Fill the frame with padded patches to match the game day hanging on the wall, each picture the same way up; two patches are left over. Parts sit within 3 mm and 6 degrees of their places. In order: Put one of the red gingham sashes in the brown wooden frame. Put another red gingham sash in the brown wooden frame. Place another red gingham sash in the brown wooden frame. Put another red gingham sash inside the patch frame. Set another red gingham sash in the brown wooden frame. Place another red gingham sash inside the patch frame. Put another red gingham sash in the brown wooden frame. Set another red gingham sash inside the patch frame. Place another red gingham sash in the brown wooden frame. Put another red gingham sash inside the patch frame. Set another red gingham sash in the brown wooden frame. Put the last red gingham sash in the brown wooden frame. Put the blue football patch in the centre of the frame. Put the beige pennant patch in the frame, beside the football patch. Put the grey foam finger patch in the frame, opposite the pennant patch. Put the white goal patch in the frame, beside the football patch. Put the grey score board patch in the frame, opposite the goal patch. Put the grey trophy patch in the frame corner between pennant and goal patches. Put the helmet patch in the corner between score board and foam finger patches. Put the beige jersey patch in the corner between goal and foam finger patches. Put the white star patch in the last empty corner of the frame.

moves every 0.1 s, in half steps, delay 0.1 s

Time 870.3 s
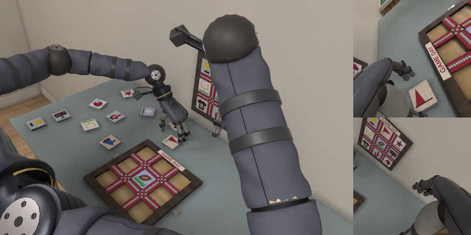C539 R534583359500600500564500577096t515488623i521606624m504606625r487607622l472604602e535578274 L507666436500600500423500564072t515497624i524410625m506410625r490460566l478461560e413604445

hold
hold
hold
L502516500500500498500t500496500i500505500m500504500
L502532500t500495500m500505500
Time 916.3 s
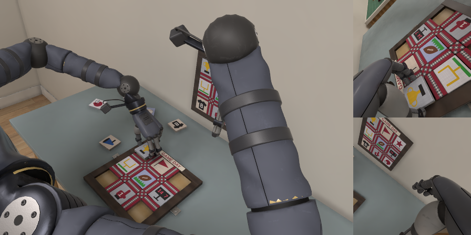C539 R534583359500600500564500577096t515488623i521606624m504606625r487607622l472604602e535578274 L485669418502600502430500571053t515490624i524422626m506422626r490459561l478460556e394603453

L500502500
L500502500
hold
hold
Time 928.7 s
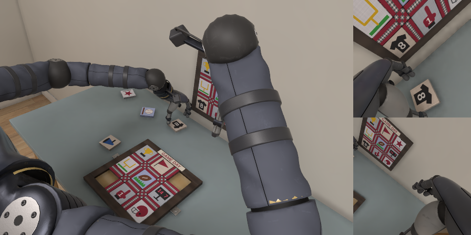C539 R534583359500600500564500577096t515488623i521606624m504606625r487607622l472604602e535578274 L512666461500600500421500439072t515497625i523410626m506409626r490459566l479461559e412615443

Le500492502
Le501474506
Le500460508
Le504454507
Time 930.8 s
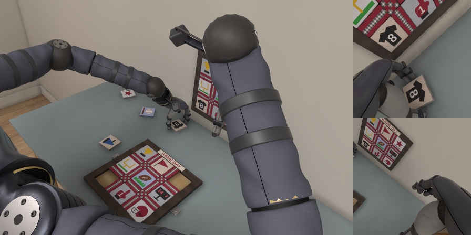C539 R534583359500600500564500577096t515488623i521606624m504606625r487607622l472604602e535578274 L512674460500600500421500439059t515490625i523415626m506418626r490459566l479461559e416598443

L500500500t500496500i501503500m500505500
Lt500501500i500504500m500501500
Li500504500
Li500504500
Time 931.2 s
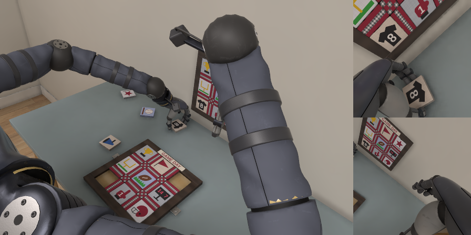C539 R534583359500600500564500577096t515488623i521606624m504606625r487607622l472604602e535578274 L512674461500600501421500439055t515489625i524419626m506420626r490459566l479461559e416599443

Li500505500
L500496500i500506500
L498480500500502500500t500497500i500501500m500502500
L497462497500508498500t501493499i500500499m500503499r500500498l500500499
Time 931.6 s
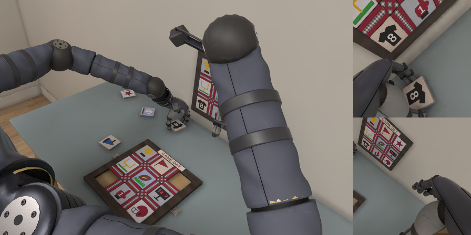C539 R534583359500600500564500577096t515488623i521606624m504606625r487607622l472604602e535578274 L512674460500600501421500439055t515491625i524422626m506420626r490459566l479461559e416599443

L487450485500528500500t501493500r500500497l500500498
L478450470500552500500i499503500l500500497
L470462462500570500500i499504500m500503500r500500497
L467480457498580500500t500496500r500499498l500499498
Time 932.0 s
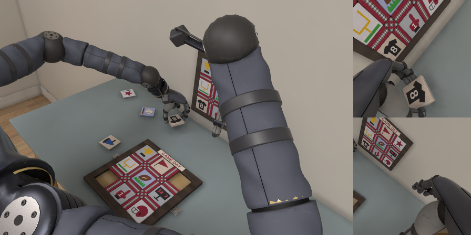C539 R534583359500600500564500577096t515488623i521606624m504606625r487607622l472604602e535578274 L509663456500600501408500462053t515489624i524421626m506421625r490459563l479461557e410594447

L466492455498584501500t500495500
L466496455498584501500e473532510
L466498455500586500500e485534505
L464498452498586500500
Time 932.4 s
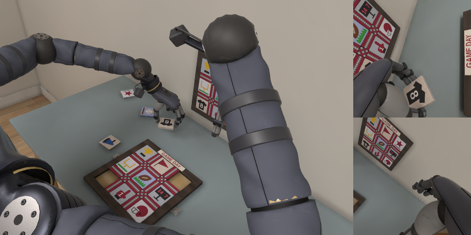C539 R534584359500600500564500577096t515488623i521606624m504606625r487607622l472604602e535578274 L502661447500600501402499521053t515490625i524422626m506422626r490459561l478460555e401598451

L464500452498586500500
L464500454498586501500
L466502455500586502500e532516485
L466500453500586502500e535504484
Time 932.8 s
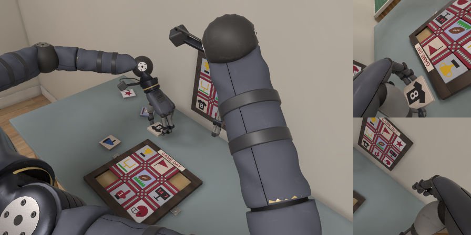C539 R534583359500600500564500577096t515488623i521606624m504606625r487607622l472604602e535578274 L494661438500600501434500575053t515490625i524422626m506422626r490459561l478460555e402605450

L465500450500584502500e539504483
L464502452500584502500e540504481
L464502454500586502500e546500478
L466500455500586502500e542496477
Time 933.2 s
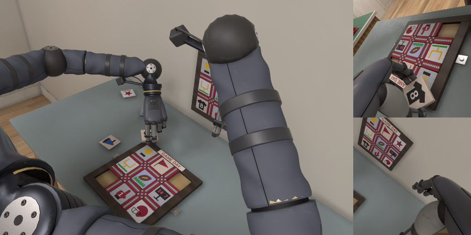C539 R534584359500600500564500577096t515488623i521606624m504606625r487607622l472604602e535578274 L486661428501600501490499599053t515490625i524422626m506422626r490459561l478460555e409606447

L466500453500584502500e542496477
L464502452500584502500e538496478
L464502454501584502500t499495500i500502500r500500499
L464500454501584502500
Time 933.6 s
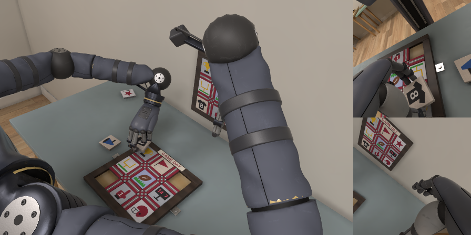C539 R534583359500600500564500577096t515488623i521606624m504606625r487607622l472604602e535578274 L479661418501600500550499587053t515490625i524422626m506422626r490459561l478460555e417605443

L466500453500584502500e529476482
L466502455500584502500e531460483
L466502455501584502500e531454481
L466502455500584502500e525462481
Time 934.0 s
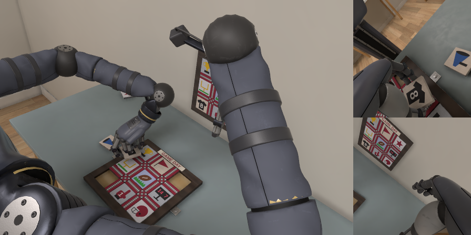C539 R534584359500600500564500577096t515488623i521606624m504606625r487607622l472604602e535578274 L471662408500600500591499541053t514490625i524422626m506422626r490459560l478460555e423601439

L466502455500584502500e523480481
L466504455500584500500e523476483
L464510454500584500500e524478479
L465512457500580500500e518498484
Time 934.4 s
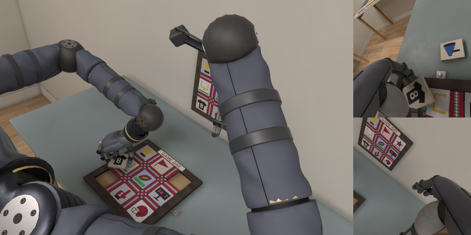C539 R534583359500600500564500577096t515488623i521606624m504606625r487607622l472604602e535578273 L465662400500600500599500487053t514490625i524422626m506422626r490459560l478460555e428594435

L468516460500572502500e511538488
L475520467500560502500e504564493
L483522477500542500500e501552494
L489522485500526500500e501534494
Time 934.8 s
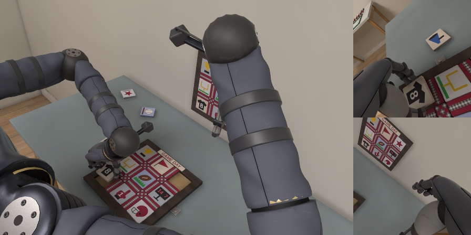C539 R534583359500600500563500577096t515488623i521606624m504606625r487607622l472604602e535578274 L458666391500600500575500434053t514490625i524422626m506422626r490459560l478460555e430600432

L494514492500514500500e501522494
hold
hold
hold
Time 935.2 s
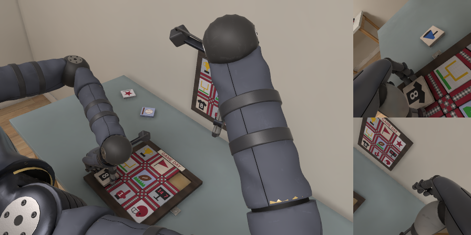C539 R534583359500600500564500577096t515488623i521606624m504606625r487607622l472604602e535578274 L457669389500600500569500428053t514490625i524422626m506422626r490459560l478460555e430605432

L501502502497496503500t501495499
L503502503495492505500
L501504502
L500504502
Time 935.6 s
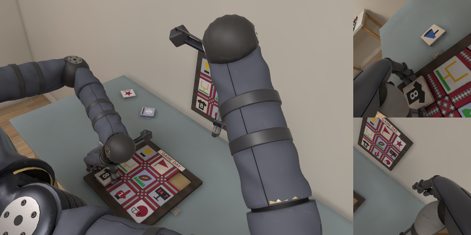C539 R534583359500600500564500577096t515488623i521606624m504606625r487607622l472604602e535578274 L457669390498600498572500430053t515489624i524422626m506422626r490459560l478460555e430605432

L498504500
hold
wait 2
Lt500497500i500501500m500501500
L500500500498500501500t500500501i500501500m500501500
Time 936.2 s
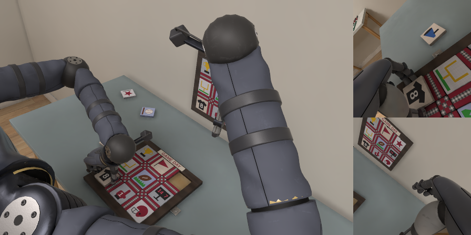C539 R534583359500600500564500577096t515488623i521606624m504606625r487607622l472604602e535578274 L457670390498600498572500430053t515489624i524422626m506422626r490459560l478460555e430606432

Lt500502500i500498500m500498500
L500498502500500500500t500503500i500497500m500497500
L500494502t500504500i500495500m500495500
L500488500t500507500i500491500m500490500r500500501l500500501
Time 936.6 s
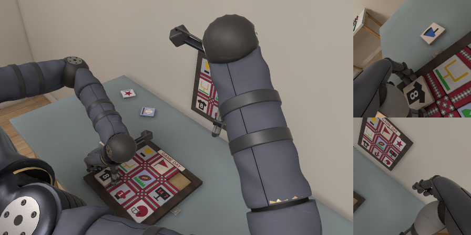C539 R534583359500600500564500577096t515488623i521606624m504606625r487607622l472604602e535578274 L457670390497600497572500430057t515492624i524420626m506420626r490459560l478460555e429606432

L500480500t500505500i500491500m500491500r500501503l500501502
L498476500t500502500r500501504l501501503e504476499
L498484500r500501503
Lr500500502l500500502
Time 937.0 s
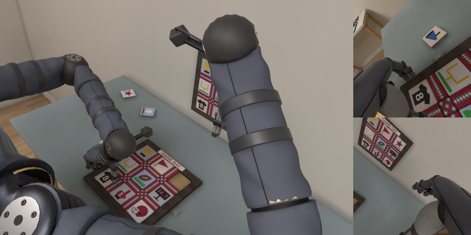C539 R534583359500600500564500577096t515488623i521606624m504606625r487607622l472604602e535578274 L457666390497600498572500430072t515497624i524410626m506410626r490460563l478461557e430603432

Lr500500502
Ll500500501
B500500499
B500500490
B500500473
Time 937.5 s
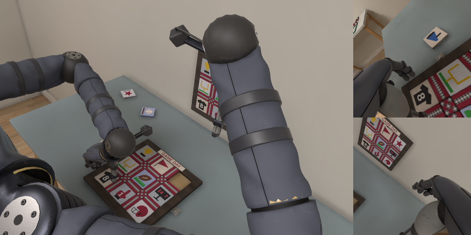C539 R534583359500600500564500577096t515488623i521606624m504606625r487607622l472604602e535578274 L457665390497600497571500430072t515497624i524410626m506410626r490460566l479461559e430602432

R501500496 L502500499 B500500454
B500500442
B500500439
B500500443
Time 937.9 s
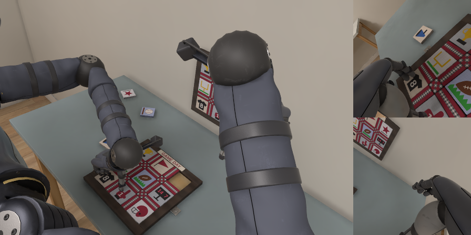C539 R538584340500600500574500568096t515488623i521606624m504606625r487607622l472604602e528578259 L466665382497600498561500421072t515497624i524410626m506410626r490460566l479461559e442602429

R498498501 B500500454
B500500470
R499500504
R499500506
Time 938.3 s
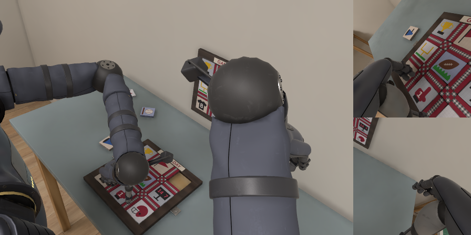C539 R538583324500600500581500559096t515488623i521606624m504606625r487607622l472604602e517578242 L472665374497600498552500414072t515497624i524410626m506410626r490460566l479461559e456602422

hold
L498500501
hold
hold
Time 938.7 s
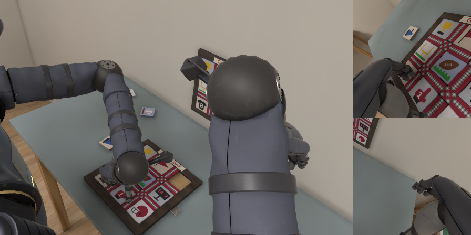C539 R538583325500600500581500559096t515488623i521606624m504606625r487607622l472604602e518578242 L472665374497600498551500414072t515497624i524410626m506410626r490460566l479461559e457602422

hold
hold
L498486508500490500500e499478506
L498476518500478500500e494454515
Re500500500 L496476534500458500500e486438525
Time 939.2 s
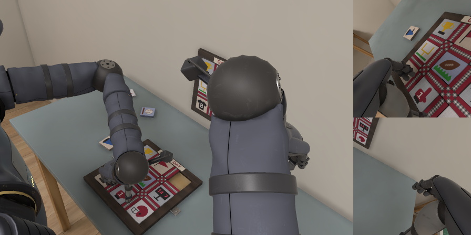C539 R538583325500600500581500559096t515488623i521606624m504606625r487607622l472604602e518578242 L471665374497600498552500415072t515497624i524410626m506410626r490460566l479461559e456601423

L494486550500438500500e475438537
L492492560500424500500e461456550
L493496566500416500500
L492498568500414500500
